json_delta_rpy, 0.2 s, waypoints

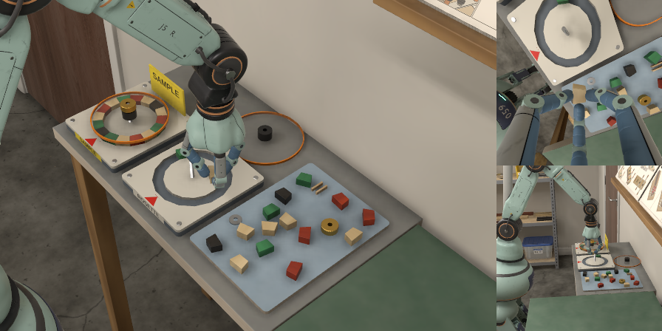R 407 -11 127, 0 6 -100, 57 -82 -5, 18, tips 0 -18 145, 16 10 145, -12 7 144. Base. Camera -82 -757 1002, 43 58 -69, 80 -60 -1

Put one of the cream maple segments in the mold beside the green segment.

{"arm": {"position": {"x": 4.0, "y": 69.9, "z": -10.7}, "rotation": {"roll": 1.8, "pitch": 2.2, "yaw": -23.6}, "grip": 0.02, "thumb": {"thumb_x": 0.0, "thumb_y": 2.5, "thumb_z": -1.3}, "index": {"index_x": -2.9, "index_y": -4.3, "index_z": -1.6}, "middle": {"middle_x": -0.4, "middle_y": 0.2, "middle_z": 0.1}}}
